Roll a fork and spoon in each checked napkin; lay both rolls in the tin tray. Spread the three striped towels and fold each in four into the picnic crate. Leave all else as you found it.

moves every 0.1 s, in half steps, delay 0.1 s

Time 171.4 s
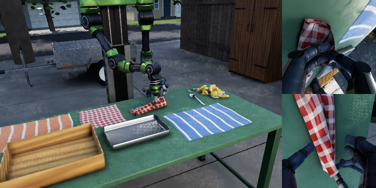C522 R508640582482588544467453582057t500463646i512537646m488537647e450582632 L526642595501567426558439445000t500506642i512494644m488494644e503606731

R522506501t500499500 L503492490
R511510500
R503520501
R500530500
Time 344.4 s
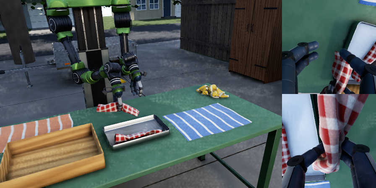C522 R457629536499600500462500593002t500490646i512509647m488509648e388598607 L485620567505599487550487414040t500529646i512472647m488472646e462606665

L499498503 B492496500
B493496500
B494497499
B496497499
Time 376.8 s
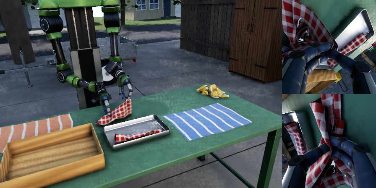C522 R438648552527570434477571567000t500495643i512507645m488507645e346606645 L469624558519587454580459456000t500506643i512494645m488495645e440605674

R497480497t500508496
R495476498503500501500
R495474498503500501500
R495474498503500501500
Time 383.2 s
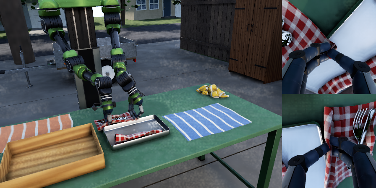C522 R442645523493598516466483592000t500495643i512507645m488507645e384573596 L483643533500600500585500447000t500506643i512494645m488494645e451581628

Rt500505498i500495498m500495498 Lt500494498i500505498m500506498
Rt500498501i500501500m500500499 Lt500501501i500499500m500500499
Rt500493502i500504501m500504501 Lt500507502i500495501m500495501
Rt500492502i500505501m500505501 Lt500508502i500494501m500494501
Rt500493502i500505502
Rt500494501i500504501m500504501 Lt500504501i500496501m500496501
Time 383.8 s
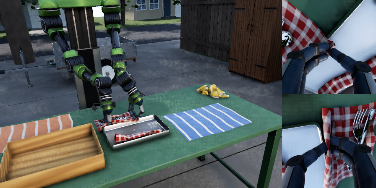C522 R442645523493598516466483593002t500490644i512510646m488510646e384574596 L483643533500600500585500447003t500511645i512490646m488491646e451581628

Rt500490501i500506500m500506500 Lt500506500i500494500m500494500
Rt500490501i500505500m500505500 Lt500505500i500495500
Rt500491501
Rt500496500i500504500m500504500 Lt500502500i500497500m500497500
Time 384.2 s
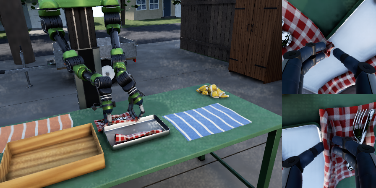C522 R442645523493599516466483593016t500482645i512516646m488515646e384574596 L483643533500600500585500447015t500517645i512484647m488485647e451581628

Ri500504500m500504500 Lt500504500i500496500m500496500
L497498503t500503500i500497500
hold
Rt500499500i500502500m500502500 Lt500502500i500498500m500498500
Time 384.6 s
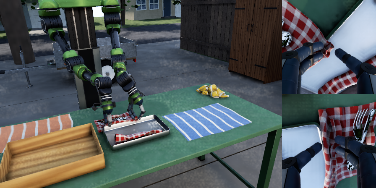C522 R442645523493599516466483593024t500478645i512520646m488519646e384574596 L483643533500600500585500447023t500521645i512480647m488481646e451581628

hold
Rt500498500i500502500m500502500 Lt500502500i500498500m500498500
R498494501 L501494502i500498500m500498500
R501490496497500499500t500498500i500503500m500503500 L500488500t500503500i500497500m500497500
R502476487495500498500t500498500 L503476497500504500500
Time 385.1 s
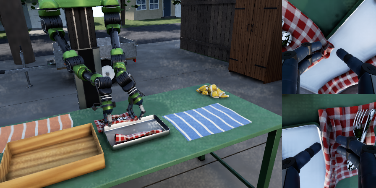C522 R442645523493599516466483593029t500476645i512522647m488522646e384574596 L483643533500600500585500447028t500523645i512478647m488478647e451581628

R505464479492500496500t500497500i500503500m500503500 L504462494500510500500i500498500m500497500
R503456480490500495500t500498500 L506456498500514500500t500502500i500498500
R500456487487500494500t500498500i500502500m500503500 L503456503500516500500t500502500i500497500m500497500
R487460507488500496500m500502500 L498464520500518500500t500502500m500498500
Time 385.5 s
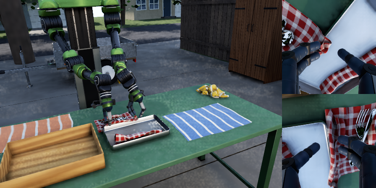C522 R443639519495599511466488593035t500473645i512525647m488525646e384573595 L484638532500600500582500443034t500526645i512475647m488475647e452581628

R477464525488502496500t500498500i500502500m500502500 L492468537500522500500t500502500i500498500m500498500
R467466544490502495500 L485472558500526500500t500502500
R459468557490504495500t500498500i500502500m500502500 L479474573500528500500t500502500i500498500m500498500
R453472565490504497500 L476478583500528500500
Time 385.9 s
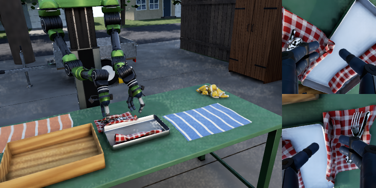C522 R440634523498600504466495594039t500472645i512527647m488527646e379582601 L482633538500600500574500433038t500528645i512473647m488473647e451586633

R450478569493504498500t500498500i500502500m500502500 L473482586500528500500t500502500i500498500m500498500
R449486567496504499500 L472488584500524500500
R450490564i500502500 L472494578503522501500i500499500
R454496561500502500500m500501500 L472498571503518501500i500499500m500499500
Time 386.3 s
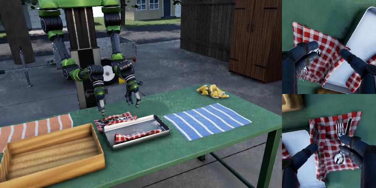C522 R432630533500600500469500595042t500470645i512529647m488529647e371592612 L478630552500600499563499422042t500530645i512471647m488471647e449595647

R455500558502502499500t500499500m500501500 L473502567503516501500t500501500i500499500m500499500
R454504556503504501500 L473504567505514502500
R452506557505504502500t500499500i500501500m500501500 L473506567505512502500t500501500i500499500m500499500
R452508557506504504500 L472508565508510504500
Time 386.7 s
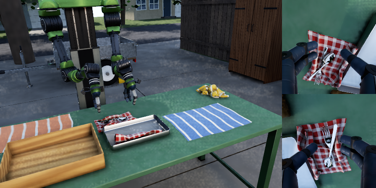C522 R424630543500600500470500595044t500469645i512530647m488530647e364598620 L474630563500600501555501417044t500531645i512470647m488470647e447600657

R450512558508502504500 L472512565508508504500
R455514552508502504500 L474514560508508504500
R459516546508502504500 L478516552
R473512531 L485510535505504502500
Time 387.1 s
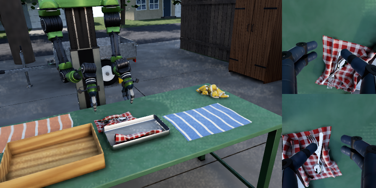C522 R416632552498600504472496596045t500469645i512531647m488530647e358602627 L470632574498600505551505414045t500532645i512470647m488470647e445603665

R485506518 L492504520
hold
R499500503 L499500503
hold
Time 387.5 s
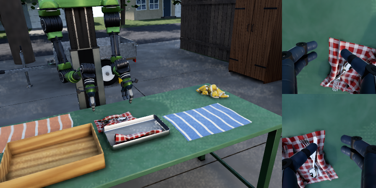C522 R414633555498600506472494596045t500469645i512531647m488530647e355603630 L468633577497600507550507414045t500532645i512470647m488470647e444604669

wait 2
R499506504502500499500 L495506504
R500516506503500501500 L492516507
R500536511505500502500 L485536512504500501500
R502552516508500504500 L478552516508500504500
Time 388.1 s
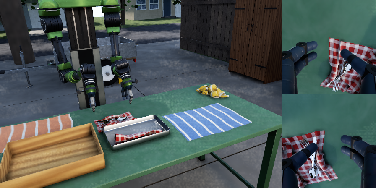C522 R414635555497600507472493596045t500469645i512531647m488530647e355603630 L468634577497600507550507414045t500532645i512470647m488470647e444604669

R503568520510500503500 L473568520510500503500
R503574520510500503500 L473574520508500504500
R502564516 L481564517505500502500
R500548511 L489548510
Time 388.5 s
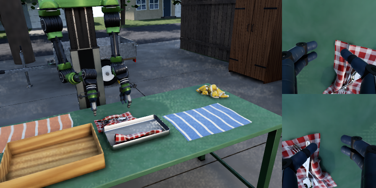C522 R415644558495599511472488595045t500469645i512531647m488530647e355603631 L464644580496599511550512414045t500532645i512470647m488470647e443605672

R499532504 L493532505
R501522502 L497524503
R500516500 L499516503
R500512500 L501512502500500500500
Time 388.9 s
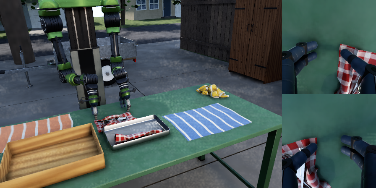C522 R415652559495599513472486595045t500469645i512531647m488530647e354604632 L463651581495599512550513414045t500532645i512470647m488470647e442605674

hold
R499506503 L499504503
R495506504t500498501 L499504504
R493506505 L500504506t500501500
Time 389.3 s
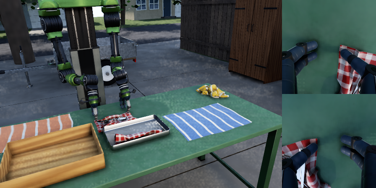C522 R415653559495599512472487595044t500470645i512531647m488530647e354603632 L463653581495599512550513414044t500531645i512470647m488470647e442605674

R486504509503498501500 L503504514
R479506514t500497501 L504504522503502501500
R476506521503496501500 L502504529t500501501
R473506526 L497504533503504501500t500501501
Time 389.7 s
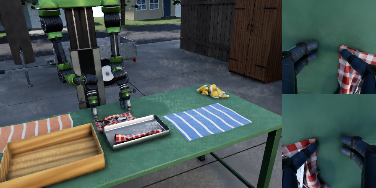C522 R414652559495599512472487595045t500468645i512531647m488530647e353604633 L463653582495599512549513414045t500532645i512470647m488470647e442605675

R473506533 L492504537t500501501
R472506540503498501500 L489504542503504501500
R471506544t500501500 L486504545
R470506547503496501500 L483506548503504501500
